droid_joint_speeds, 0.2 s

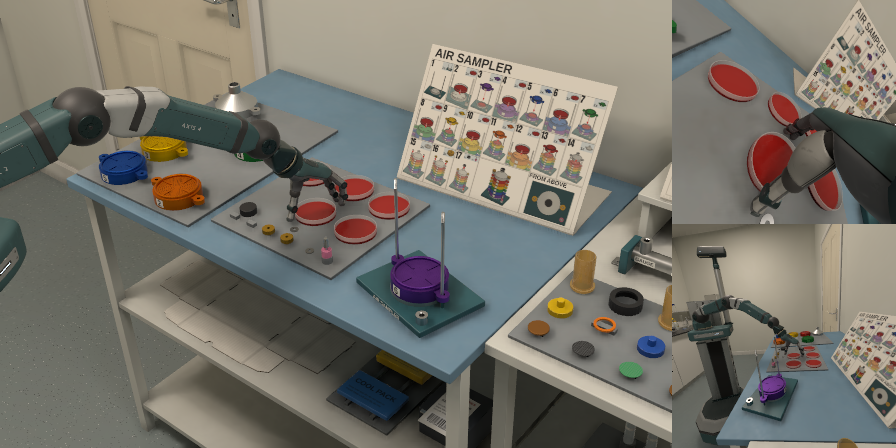R joints -51 70 52 22 0, 527 610 26, 0 0 -100, 63 78 0, 96, tips 15 -11 123, 21 104 125, 4 105 125. Torso joints 670. Base. Camera 1174 -891 1085, -31 77 -56, 94 34 -6

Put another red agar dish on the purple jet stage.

[0.00, 0.02, -0.03, 0.01, 0.00, 0.00, -0.004, 0.025, 0.002, 0.000, -0.028, 0.004, 0.000, -0.028, 0.000, 0.000, 0.000, 0.000, 0.00]
